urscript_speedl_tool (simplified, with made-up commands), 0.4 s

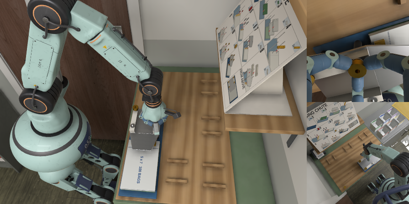R -42 832 581, 0 100 0, -81 0 -58, 20, tips 0 -18 132, 15 9 133, -16 9 133. Base. Camera 932, -5 76 65, 100 6 0

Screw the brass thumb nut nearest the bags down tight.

speedl(in_tool([0.000, 0.001, 0.001, 0.00, 0.00, 0.82]), a=5)
rq_move(215)
set_thumb([0.000, -0.011, 0.002])
set_index([0.017, 0.009, 0.007])
set_middle([-0.018, 0.011, 0.007])
set_base([0.000, 0.000, 0.000])
